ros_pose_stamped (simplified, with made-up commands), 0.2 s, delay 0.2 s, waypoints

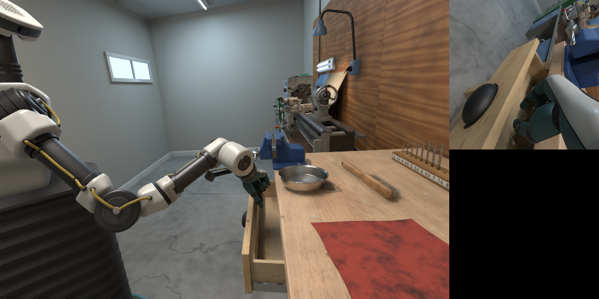R 585 -400 832, 24 -24 -94, 71 70 0, 10, tips 15 29 124, 15 64 125, 6 43 75, -10 40 66, -22 39 60. Camera 136 -892 1203, 53 80 -26, 81 -57 -10
pose: {position: {x: 0.5849, y: -0.3996, z: 0.8318}, orientation: {x: 0.380, y: 0.909, z: -0.067, w: 0.159}}
gripper: {position: 0.0095}
thumb: {thumb_x: 0.0152, thumb_y: 0.0294, thumb_z: 0.1239}
index: {index_x: 0.0155, index_y: 0.0644, index_z: 0.1252}
middle: {middle_x: 0.0060, middle_y: 0.0434, middle_z: 0.0746}
ring: {ring_x: -0.0103, ring_y: 0.0405, ring_z: 0.0661}
little: {little_x: -0.0217, little_y: 0.0387, little_z: 0.0597}

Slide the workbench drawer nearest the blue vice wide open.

pose: {position: {x: 0.5833, y: -0.3988, z: 0.8193}, orientation: {x: 0.378, y: 0.909, z: -0.068, w: 0.160}}
gripper: {position: 0.0094}
index: {index_x: 0.0157, index_y: 0.0644, index_z: 0.1250}
middle: {middle_x: 0.0059, middle_y: 0.0434, middle_z: 0.0749}
ring: {ring_x: -0.0099, ring_y: 0.0405, ring_z: 0.0660}
little: {little_x: -0.0209, little_y: 0.0388, little_z: 0.0596}
